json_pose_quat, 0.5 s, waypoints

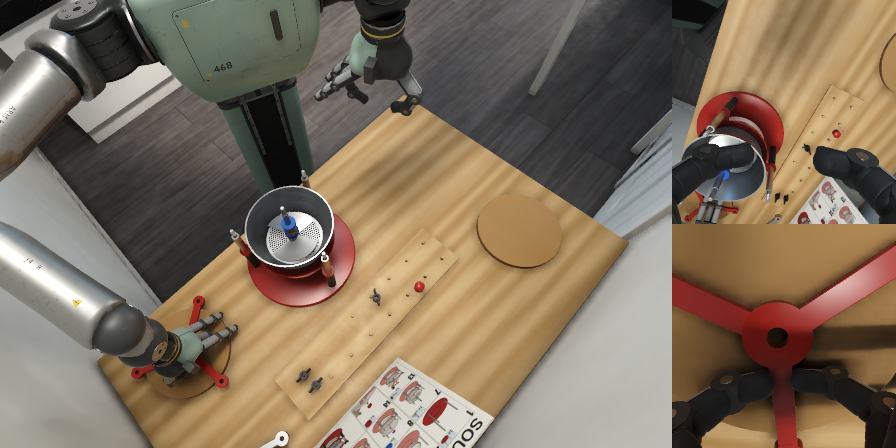R 542 -337 14, 0 0 -100, -54 84 0, 10, tips 0 -16 128, 23 95 136, 0 12 130, -23 94 137. L 345 170 353, 0 0 -100, 71 70 0, 40, tips 0 29 129, 23 -102 129, 0 -28 130, -23 -102 129. Base. Camera 766 -39 873, -42 10 -90, 37 93 -7
{"right": {"position": [0.542, -0.337, 0.014], "rotation": [0.002, 0.281, -0.960, 0.001], "gripper": 0.010, "thumb": [0.000, -0.016, 0.128], "index": [0.023, 0.095, 0.136], "middle": [0.000, 0.012, 0.130], "ring": [-0.023, 0.094, 0.137]}, "left": {"position": [0.345, 0.170, 0.353], "rotation": [0.001, 0.386, 0.923, 0.000], "gripper": 0.040, "thumb": [0.000, 0.029, 0.129], "index": [0.023, -0.102, 0.129], "middle": [0.000, -0.028, 0.130], "ring": [-0.023, -0.102, 0.129]}, "base": [0.000, 0.000, 0.000]}

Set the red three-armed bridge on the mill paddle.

{"right": {"position": [0.543, -0.336, 0.043], "rotation": [0.002, 0.281, -0.960, 0.002], "gripper": 0.000, "thumb": [0.000, 0.005, 0.113], "index": [0.023, 0.087, 0.141], "middle": [0.000, -0.020, 0.102], "ring": [-0.023, 0.083, 0.143]}, "left": {"position": [0.344, 0.169, 0.353], "thumb": [0.000, 0.029, 0.128], "index": [0.023, -0.102, 0.130], "middle": [0.000, -0.029, 0.131], "ring": [-0.023, -0.103, 0.130]}}
